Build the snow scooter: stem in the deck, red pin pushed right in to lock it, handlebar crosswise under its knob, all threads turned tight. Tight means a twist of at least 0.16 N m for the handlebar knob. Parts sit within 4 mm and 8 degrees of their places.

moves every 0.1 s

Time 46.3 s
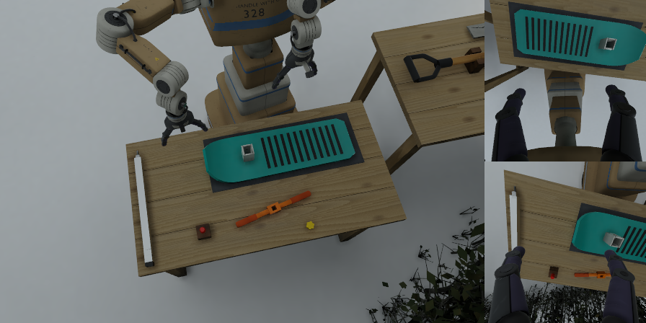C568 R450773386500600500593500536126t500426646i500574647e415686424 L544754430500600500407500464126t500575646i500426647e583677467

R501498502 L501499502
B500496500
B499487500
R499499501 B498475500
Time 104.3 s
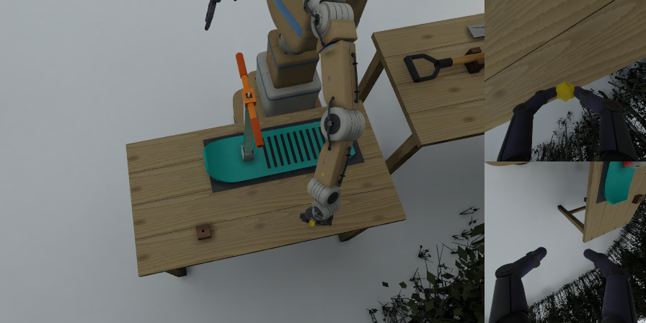C568 R467766504465583456505455411060t500462646i500538647e463707578 L563821322500600500597500475021t500519645i500482646e569716367

R501478502e501480500 L501477502e499482501
R501478502e501480500 L501477502e498483501
R501478501e501480500 L501477502e498484502
R501479501e501481499 L501478503e498485502
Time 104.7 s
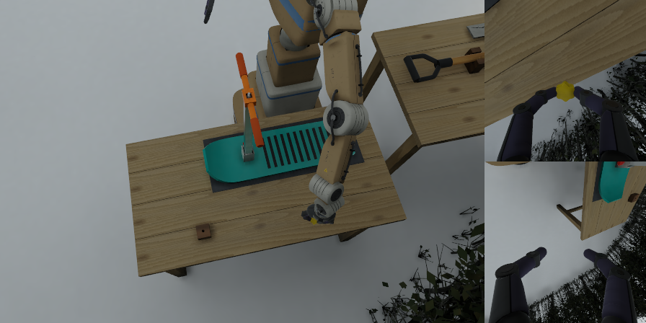C568 R467758504465583456505455411060t500462646i500538647e463699578 L563813322500600500597500475021t500519645i500482646e569708367

R501482501e501483500 L501481503e495489503
R501489502e502489501 L501487502e491496504
L501494502e493502504
hold
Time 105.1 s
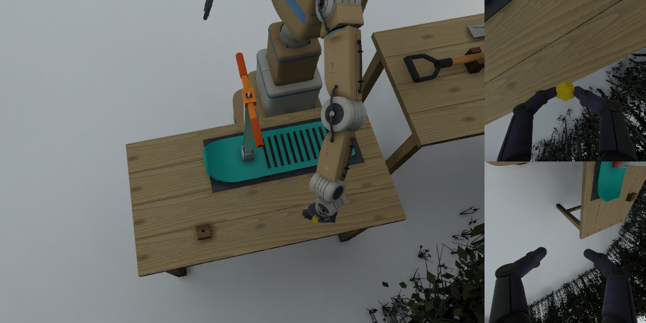C568 R467755504465583456505455411060t500462646i500538647e464694579 L563809322500600500597500475021t500519645i500482646e567705369

hold
hold
hold
R501498501 L496488505500499500500
L489477508500497501500
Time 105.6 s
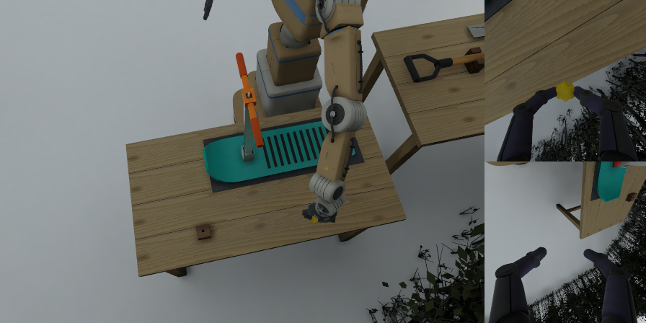C568 R467755504465583456505455411060t500462646i500538647e463694579 L563808322500600500597500475021t500519645i500482646e568704368

L482464510500495502500
L478457512501494502500
L475450512502493503500
L474448511502491503500
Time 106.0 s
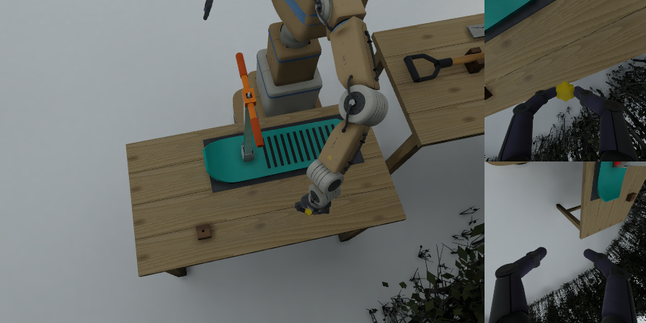C568 R467754504465583456505455411060t500462646i500538647e463694579 L554792326498600500599502483021t500519645i500482646e574685364

L474447510503490504500
L474446510503490504500
L476447510503489504500
L475447510503489504500
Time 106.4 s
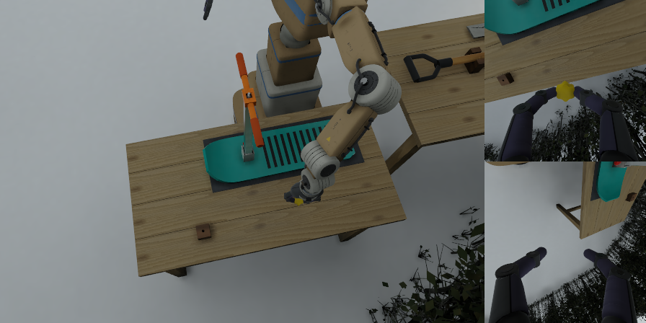C568 R467754504465583456505455411060t500462646i500538647e463694578 L543771329493600503600507498021t500519645i500482646e575668365

L475448510504489504500e503485503
L474448510504490503500e500486503
L474447511503490503500e498485503
L475449512503490503500e494484503
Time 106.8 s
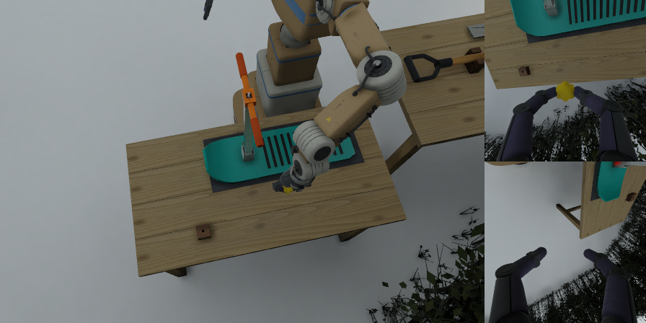C568 R467754504465583456505455411060t500462646i500538647e463694578 L532751333488599505599511513021t500519645i500482646e576661367

L474448513503490503500e490478505
L474450513503491502500e485472507
L473450515502492502500e483470509
L472449516501493501500e482468512
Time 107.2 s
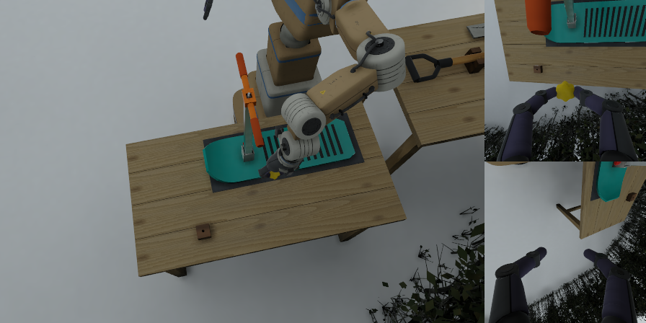C568 R467754504465583456505455411060t500462646i500538647e463694578 L520730338484599506595514526021t500519645i500482646e572650370

L473451518501494501500e480467515
L473451520501495501500
L474453523500496500500
L475455527499497499500
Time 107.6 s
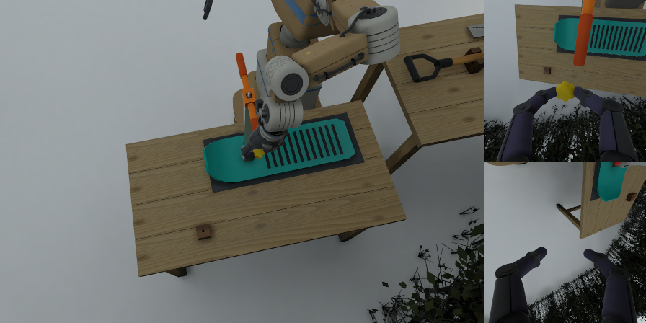C568 R467754504465583456505455411060t500462646i500538647e463694578 L509710346484599505593514534021t500519645i500482646e565637377

L476459532499500498500
L478464539498503497500
L483475546497505496500
L490486552497507494500
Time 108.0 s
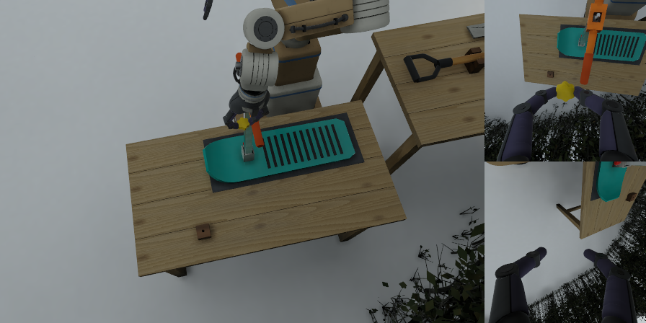C568 R466754504465583456505455411060t500462646i500538647e463694578 L500697361489599502595510531021t500519645i500482646e558627385

L499501554498508494500
L505514553499508494500
L510522547500506495500
L513523539501503496500
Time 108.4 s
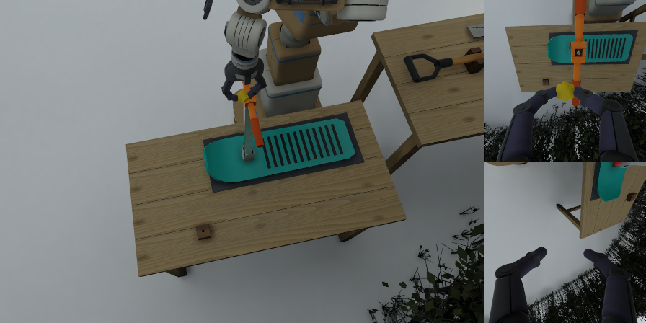C568 R467754504465583456505455411060t500462646i500538647e463694578 L501701381497600499598503521021t500519645i500482646e558625387

L512520531501502498500
L510516525
L507510516
L505505509
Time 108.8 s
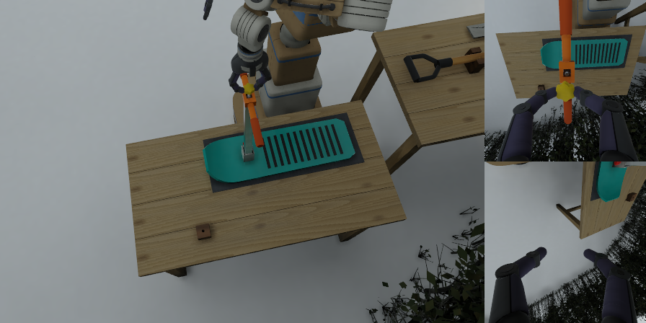C568 R467754504465583456505455411060t500462646i500538647e463694578 L505708391499600499598501519021t500519645i500482646e560628384

hold
hold
L501499502
L501499502500500499500
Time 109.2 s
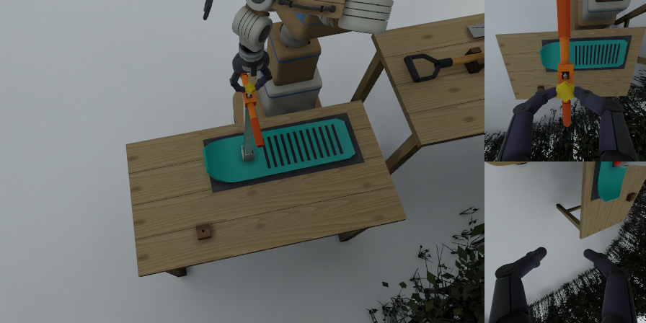C568 R467754504465583456505455411060t500462646i500538647e463694578 L505709392499600500598501519021t500519645i500482646e560628384

hold
hold
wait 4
L502498502
hold
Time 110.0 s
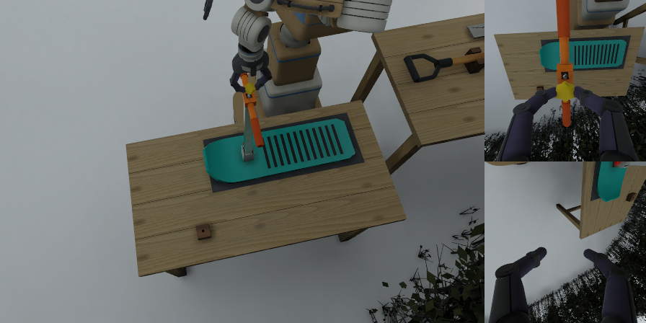C568 R467754504465583456505455411060t500462646i500538647e463694578 L505709392500600500598500519021t500519645i500482646e559628384

hold
hold
L500500504
L499502507
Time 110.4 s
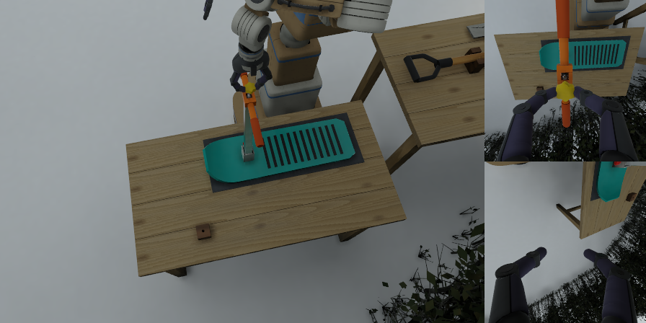C568 R467754504465583456505455411060t500462646i500538647e463694578 L505709393500600500598500519021t500519645i500482646e559628384

L499506508500500501500
L500510507
L501511504
L501510502
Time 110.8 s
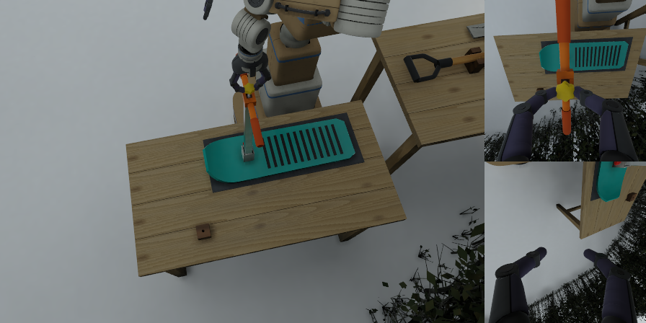C568 R467754504465583456505455411060t500462646i500538647e463694578 L505714394500600500598500519021t500519645i500482646e558630383

L501508502
L502506502
L502504501
L501502501
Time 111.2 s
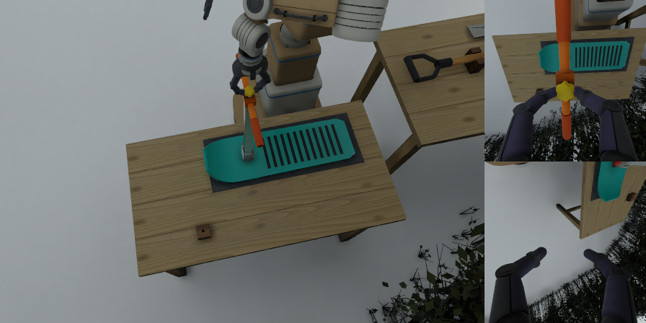C568 R467754504465583456505455411060t500462646i500538647e463694578 L505717394499600500598501520021t500519645i500482646e557631381

hold
L501499502
hold
hold
L501498501500502500500
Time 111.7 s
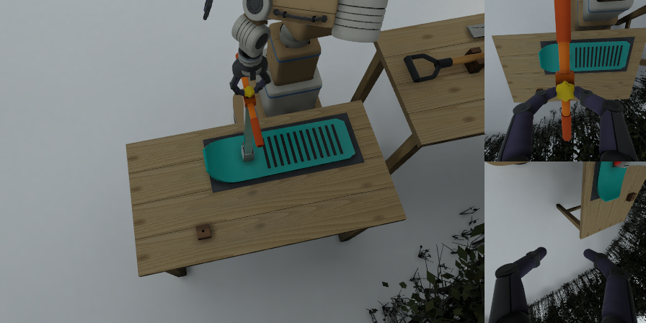C568 R467754504465583456505455411060t500462646i500538647e463694578 L505717394499600500598501519021t500519645i500482646e557631381

L501499501500510500500
L501499502500521500500
L501499502500536500500
L501499502500549500500
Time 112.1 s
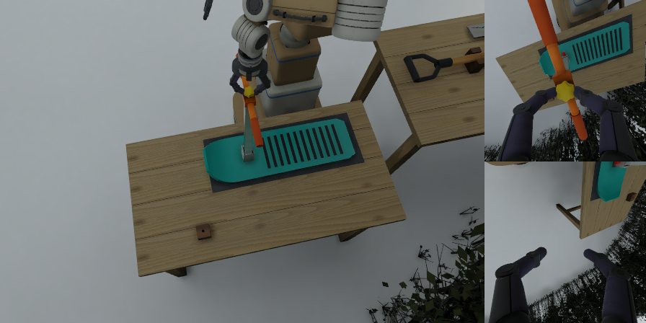C568 R467754504465583456505455411060t500462646i500538647e463694578 L505717394500600501598501482021t500519645i500482646e557631382

L501499502500555500500
L501500502500556500500
L501500501500556500500
L501500501499558500500
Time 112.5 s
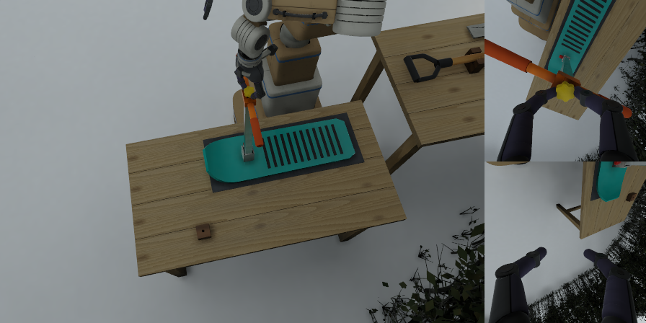C568 R467754504465583456505455411060t500462646i500538647e463694578 L505717394500600501556501417021t500519645i500482646e557629383

L501500501499557500500
L502499502500558500500
L502499502500557500500
L501500501500558500500t500477490i500536480
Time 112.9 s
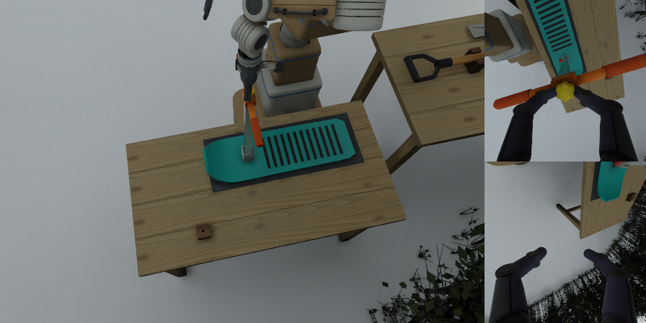C568 R467754504465583456505455411060t500462646i500538647e463694578 L505718395500600501480501402021t500519645i500482646e557628384

L501500501500558500500
L501499501500558500500
L501499501500556500500
L502499501499557501500
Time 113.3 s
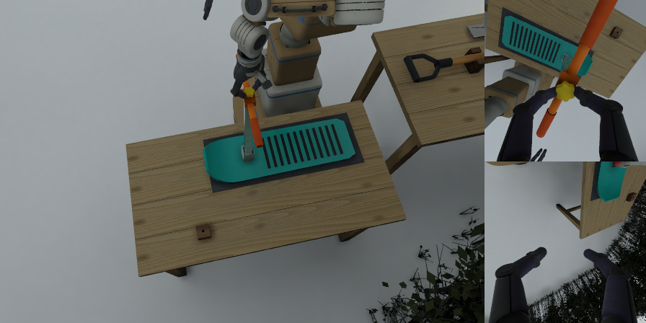C568 R467754504465583456505455411060t500462646i500538647e463694578 L505718394501600501415501448021t500519645i500482646e556626386

L502500502500556501500
L501499502500556500500
L501499501500556500500
L501499501500557500500
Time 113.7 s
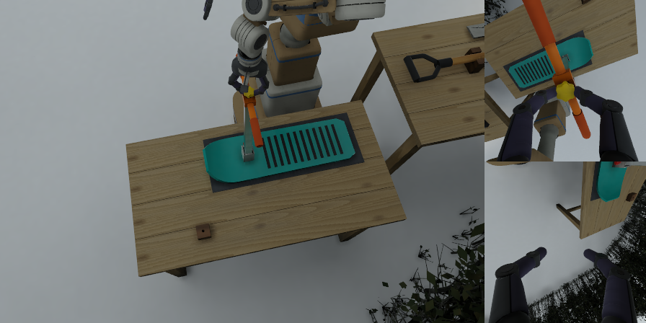C568 R467754504465583456505455411060t500462646i500538647e463694578 L505718395500600500403500524021t500519645i500482646e557625388

L501499501500558500500
L502500501499558500500
L501499501500557501500
L501499501500557501500
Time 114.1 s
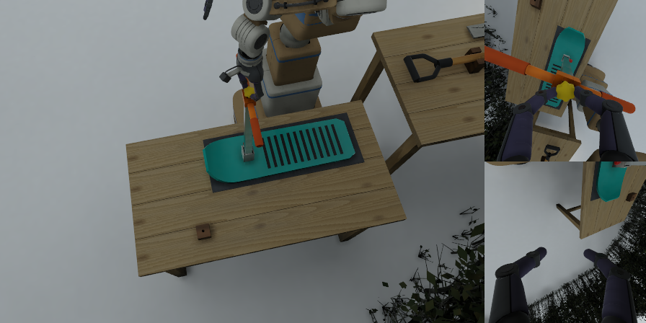C568 R467754504465583456505455411060t500462646i500538647e463694578 L505718394500600500450500587021t500519645i500482646e557623389

L501499501500556500500
L501499501500558500500
L501500501500557500500
L501499501500553500500
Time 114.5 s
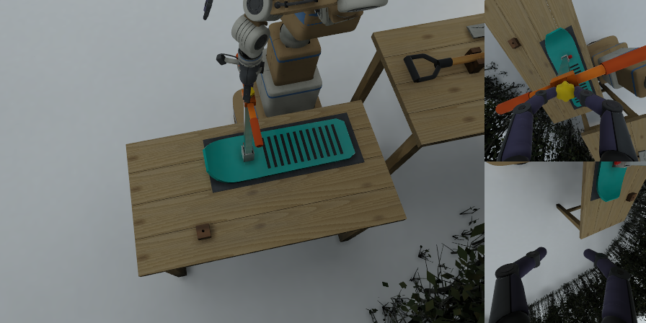C568 R467754504465583456505455411060t500462646i500538647e463694578 L505718394500600500528500596021t500519645i500482646e557622391

L501499501500535500500
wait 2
L501499502500500500500
Lt500482493i500528486
L501499502500497500500t500494498i500510497
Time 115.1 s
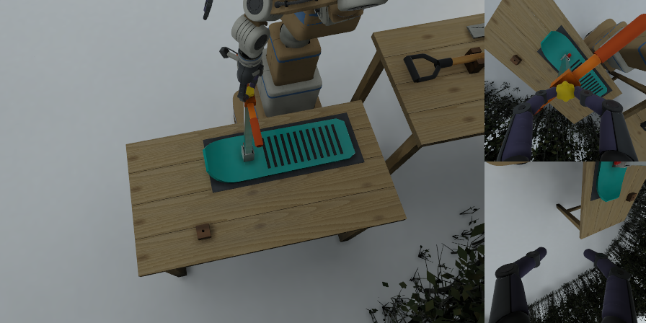C568 R467754504465583456505455411060t500462646i500538647e463694578 L505718394500600500548500588021t500519645i500482646e557621391

L501499501500494500500t500501500i500499500e498504495
L501500501500493500500t500503500i500497500
L501500501500491500500t500504500i500496500e498508491
L502499501500482500500i500497500e498513485
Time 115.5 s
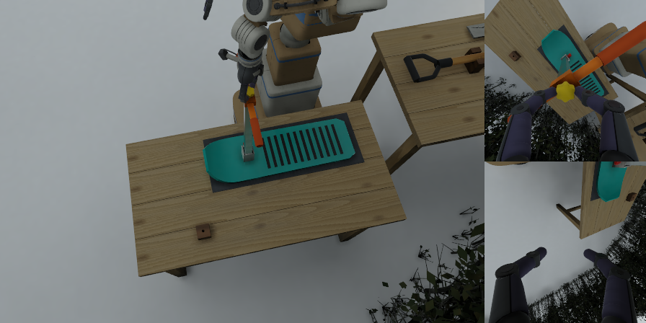C568 R467754504465583456505455411060t500462646i500538647e463694578 L505718394500600500539500592028t500523645i500479646e557623389

L501498501499470500500t500501500e498517481
L501498502499457500500i500497500
L501499502500447500500t500501500
L502498502500443500500
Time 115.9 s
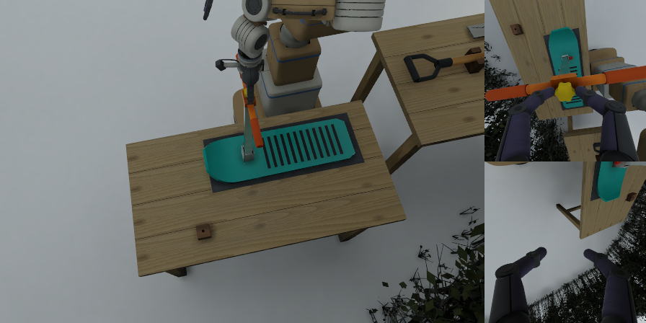C568 R467754504465583456505455411060t500462646i500538647e463694578 L505718394500600500485500599032t500524645i500476646e557628384

L502498502500440500500
L501499502500441500500t500501500i500499500
L501499501500441500500e496505496
L501499501500441500500
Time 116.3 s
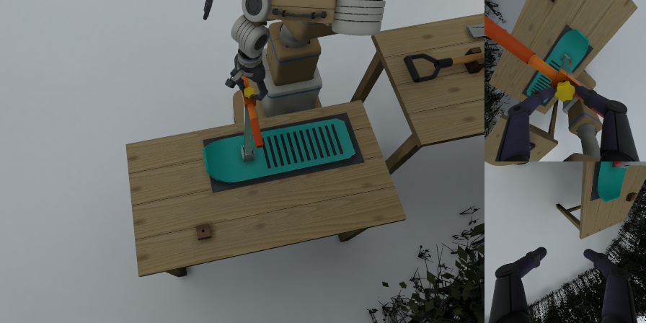C568 R467754504465583456505455411060t500462646i500538647e463694578 L505718394500600500416500554035t500526645i500474646e556630383

L501498501499440500500
L501498502499440500500
L501498502500441500500t500501501
L501499502500441500500
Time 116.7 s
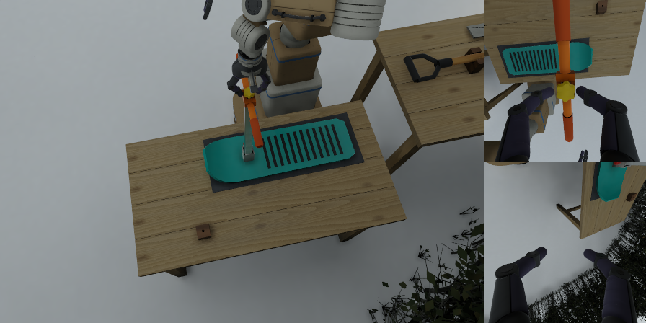C568 R467754504465583456505455411060t500462646i500538647e463694578 L505718395500600500404500474035t500526646i500474646e556631382

L501499501500440500500
L501499501500440500500
L501498501500441500500
L501498502500442500500
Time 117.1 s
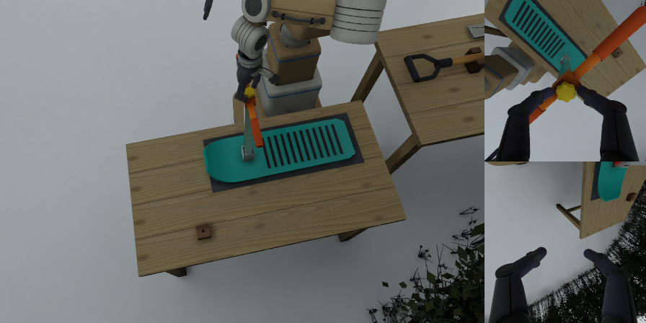C568 R467754504465583456505455411060t500462646i500538647e463694578 L505718394500600500455501411036t500527646i500474646e556632381

L501498502500440500500
L502499502500441500500
L501499501500439500500
L501498501500440500500
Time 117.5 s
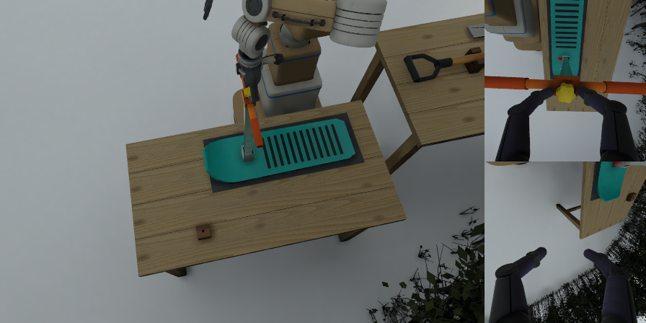C568 R467754504465583456505455411060t500462646i500538647e463694578 L505718394500600500536500407036t500527646i500474646e556633380

L501498501500440500500
L501498502500440500500
L501499502500440500500
L501499502500440500500
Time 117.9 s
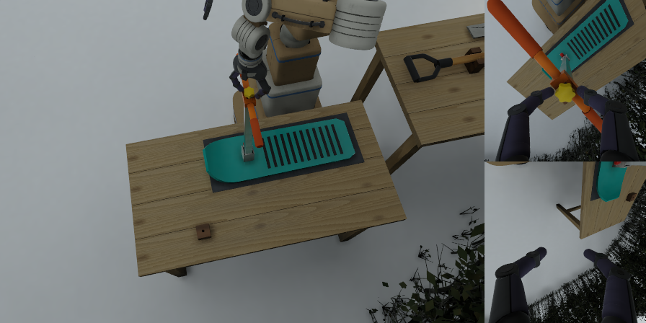C568 R467754504465583456505455411060t500462646i500538647e463694578 L505718394500600500594500466036t500527646i500474646e556634379

L502499501500445500500e499497503
L502498501500464500500
hold
hold
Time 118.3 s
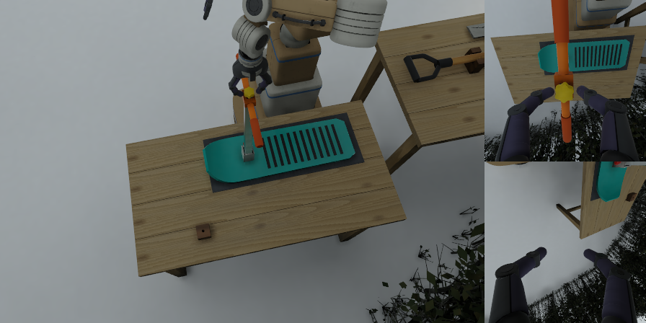C568 R467754504465583456505455411060t500462646i500538647e463694578 L505718394500600500598500518036t500527646i500474646e557633380

hold
L501499502500503500500t500494500i500504500
L501499502500506500500
L501498502500508500500t500494500i500504501
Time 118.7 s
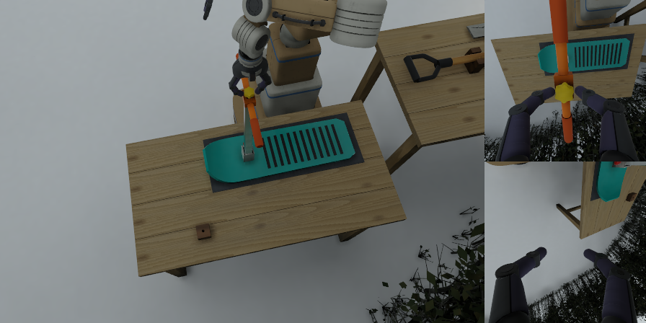C568 R467754504465583456505455411060t500462646i500538647e463694578 L505718395500600500599500514029t500522646i500477646e556633380

L501498501500511500500t500494500i500504501
L501498501500520500500t500494500i500505500
L501499501500530500500t500498499i500503499
L501499502500543501500t500490496i500517494
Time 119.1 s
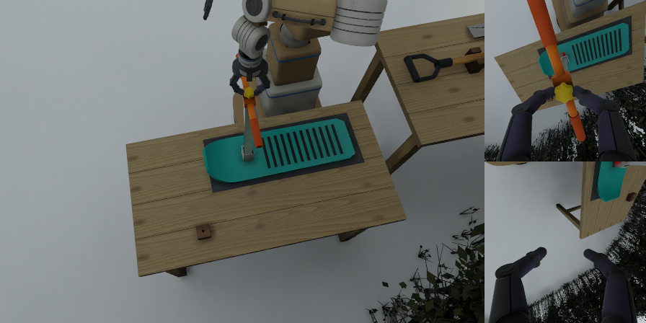C568 R467754504465583456505455411060t500462646i500538647e463694578 L505718394500600501599500486024t500519647i500478647e557632380

L501499502500552501500t500481491i500530486
L501498501499557500500t500474487i500537480
L501498501499560500500
L500498502500559500500i500537480
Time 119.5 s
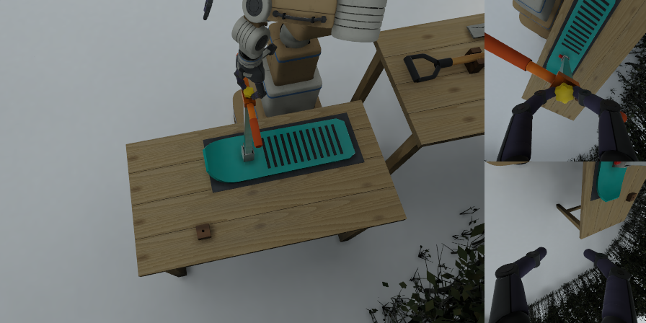C568 R467754504465583456505455411060t500462646i500538647e463694578 L505718394500600500561500421021t500517646i500480646e557631381

L501497502500559500500
L501497502500559500500
L501498502500559500500
L501498502500560500500
